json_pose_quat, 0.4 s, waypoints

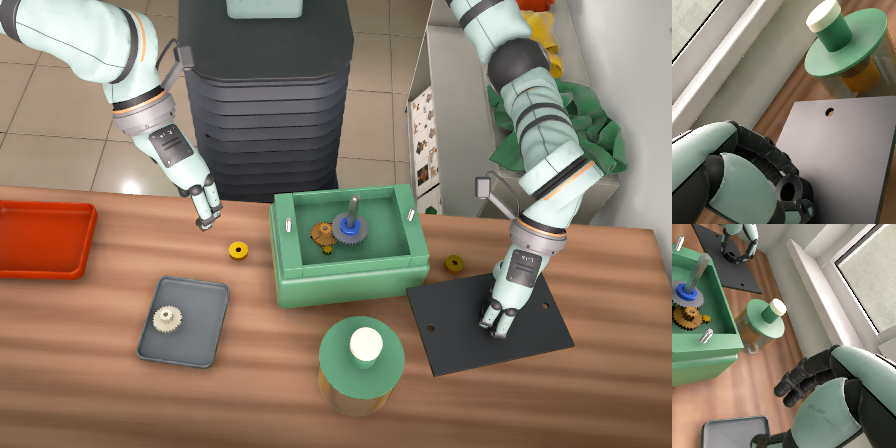R 541 -111 194, 0 0 -100, 84 54 0, 36, tips 12 15 104, 18 64 105, 4 64 105. L 669 258 93, -1 0 -100, -92 40 0, 21, tips 14 -23 104, 19 -55 105, 3 -58 105. Base. Camera 957 -41 791, -53 13 -84, 12 99 8
{"right": {"position": [0.541, -0.111, 0.194], "rotation": [0.003, 0.481, 0.877, 0.000], "gripper": 0.036, "thumb": [0.012, 0.015, 0.104], "index": [0.018, 0.064, 0.105], "middle": [0.004, 0.064, 0.105]}, "left": {"position": [0.669, 0.258, 0.093], "rotation": [0.003, 0.549, -0.836, -0.001], "gripper": 0.021, "thumb": [0.014, -0.023, 0.104], "index": [0.019, -0.055, 0.105], "middle": [0.003, -0.058, 0.105]}, "base": [0.000, 0.000, 0.000]}

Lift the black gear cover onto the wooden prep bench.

{"right": {"position": [0.541, -0.112, 0.194]}, "left": {"position": [0.678, 0.269, 0.027], "rotation": [-0.001, 0.549, -0.836, -0.001], "gripper": 0.006, "thumb": [0.015, -0.043, 0.098], "index": [0.018, -0.044, 0.101], "middle": [0.003, -0.049, 0.103]}}
